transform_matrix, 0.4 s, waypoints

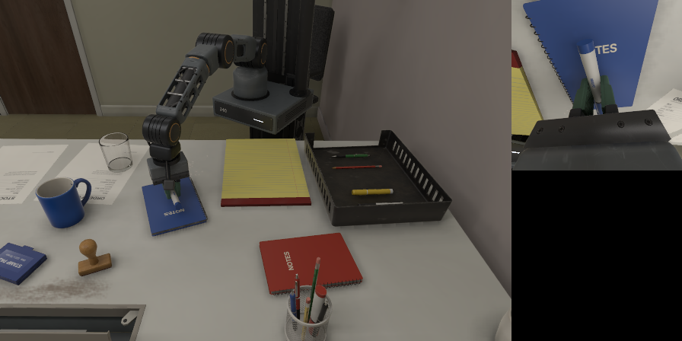R 664 160 52, 0 -1 -100, 86 -51 1, 15. Camera 1137 759 629, -68 -46 -57, -56 83 0
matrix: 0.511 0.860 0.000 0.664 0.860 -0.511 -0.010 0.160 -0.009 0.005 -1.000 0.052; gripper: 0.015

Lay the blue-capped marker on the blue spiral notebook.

matrix: 0.518 0.855 0.000 0.664 0.855 -0.518 -0.010 0.159 -0.009 0.005 -1.000 0.026; gripper: 0.001
